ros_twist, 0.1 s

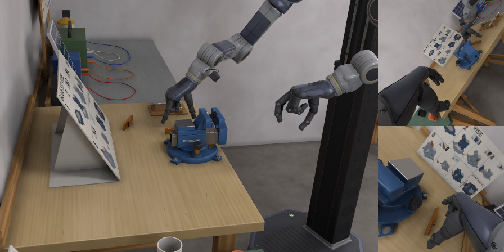R 584 -153 55, 0 0 -100, 99 -13 0, 70, tips 15 -13 123, 15 101 125, 6 44 74, -10 40 66, -22 39 60. L 471 261 190, 33 -7 -94, -71 63 -30, 48, tips 15 -16 124, 23 -79 125, 6 -78 125, -10 -41 66, -22 -39 59. Base. Camera 1317 1081 692, -48 -77 -42, -85 52 4

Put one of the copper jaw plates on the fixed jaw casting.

right_twist: {linear: {x: 0.004, y: -0.005, z: -0.056}, angular: {x: 0.00, y: 0.00, z: 0.00}}
right_gripper: {position: 0.070}
right_thumb: {thumb_x: 0.000, thumb_y: 0.000, thumb_z: 0.000}
right_index: {index_x: 0.000, index_y: 0.000, index_z: 0.000}
right_middle: {middle_x: 0.000, middle_y: 0.000, middle_z: 0.000}
right_ring: {ring_x: 0.000, ring_y: 0.000, ring_z: 0.000}
right_little: {little_x: 0.000, little_y: 0.000, little_z: 0.000}
left_twist: {linear: {x: 0.000, y: 0.000, z: 0.000}, angular: {x: 0.00, y: 0.00, z: 0.00}}
left_gripper: {position: 0.048}
left_thumb: {thumb_x: 0.000, thumb_y: 0.000, thumb_z: 0.000}
left_index: {index_x: 0.000, index_y: 0.000, index_z: 0.000}
left_middle: {middle_x: 0.000, middle_y: 0.000, middle_z: 0.000}
left_ring: {ring_x: 0.000, ring_y: 0.000, ring_z: 0.000}
left_little: {little_x: 0.000, little_y: 0.000, little_z: 0.000}
cmd_vel: {linear: {x: 0.000, y: 0.000}, angular: {z: 0.00}}
